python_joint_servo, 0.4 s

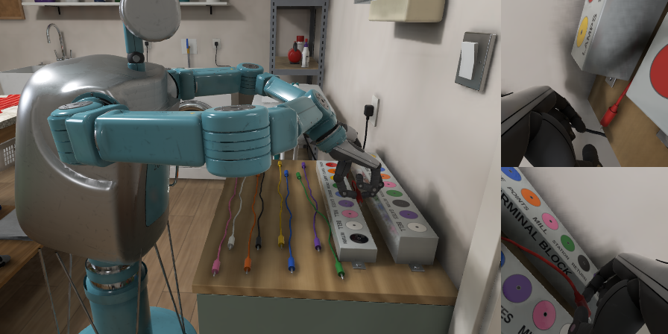R joints 111 27 -96 98 -126 82 -108, 628 -118 75, 6 -17 -98, 100 0 7, 2, tips 17 34 106, 19 57 108, 6 45 65. L joints 106 43 -101 93 39 -77 52, 665 322 29, 6 51 -86, -100 0 -7, 11, tips 17 -27 106, 18 -64 108, 6 -44 74. Torso joints 175. Base. Camera 445 -842 436, -7 93 -37, 100 7 0
right.servo_j([1.945, 0.468, -1.683, 1.708, -2.206, 1.431, -1.880])
right.gripper.move(0.002)
right.move_thumb(0.017, 0.034, 0.106)
right.move_index(0.019, 0.057, 0.108)
right.move_middle(0.006, 0.045, 0.065)
left.servo_j([1.841, 0.752, -1.768, 1.626, 0.673, -1.350, 0.906])
left.gripper.move(0.011)
left.move_thumb(0.017, -0.027, 0.106)
left.move_index(0.018, -0.064, 0.108)
left.move_middle(0.006, -0.044, 0.074)
torso.move(0.175)
base.move(0.000, 0.000, 0.000)

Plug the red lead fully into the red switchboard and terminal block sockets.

right.gripper.move(0.000)
right.move_thumb(0.018, 0.037, 0.105)
right.move_index(0.019, 0.054, 0.106)
right.move_middle(0.007, 0.045, 0.065)
left.servo_j([1.814, 0.728, -1.771, 1.618, 0.646, -1.277, 0.874])
left.gripper.move(0.010)
left.move_thumb(0.017, -0.029, 0.106)
